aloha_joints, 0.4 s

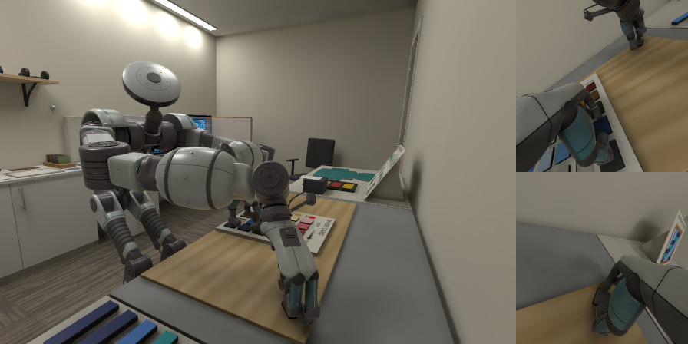R joints 120 27 -85 50 -130 75 -109, 1058 -319 14, 0 0 -100, 74 -68 0, 18, tips 24 31 134, 25 86 136, 9 54 92. L joints 114 21 -81 103 43 -94 85, 772 -86 25, 0 0 -100, -99 -13 0, 20, tips 25 -30 133, 26 -85 136, 9 -55 79. Torso joints 283. Base. Camera 1230 -721 368, -54 82 -19, 83 55 3
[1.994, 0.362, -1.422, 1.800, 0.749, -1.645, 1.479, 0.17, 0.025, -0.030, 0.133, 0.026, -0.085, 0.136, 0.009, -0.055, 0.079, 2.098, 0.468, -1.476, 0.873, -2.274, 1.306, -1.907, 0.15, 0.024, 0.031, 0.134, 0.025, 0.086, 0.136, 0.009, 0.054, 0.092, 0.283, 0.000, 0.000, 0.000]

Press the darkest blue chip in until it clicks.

[2.009, 0.370, -1.392, 1.819, 0.843, -1.685, 1.473, 0.22, 0.024, -0.026, 0.133, 0.025, -0.091, 0.136, 0.009, -0.055, 0.087, 2.098, 0.468, -1.476, 0.873, -2.275, 1.306, -1.907, 0.13, 0.024, 0.031, 0.132, 0.025, 0.081, 0.134, 0.009, 0.053, 0.088, 0.283, 0.000, 0.000, 0.000]
